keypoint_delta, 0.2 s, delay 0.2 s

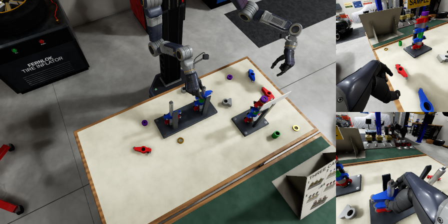R 164 928 635, 51 86 -10, -18 -1 -98, 18, tips 16 24 124, 15 68 125, 6 45 63, -10 43 56, -22 42 51. L 632 986 842, -45 88 -15, -30 0 95, 30, tips 15 -16 125, 15 -78 126, 6 -44 74, -10 -40 66, -22 -39 60. Base. Camera 1094, -2 87 50, 100 2 0

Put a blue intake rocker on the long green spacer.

R500503500497500486502501516t500517495i503482495r500500500l500500500 L500500500502500496499500504t500500500i500501500m500500500r500500500l500500500 B500500500
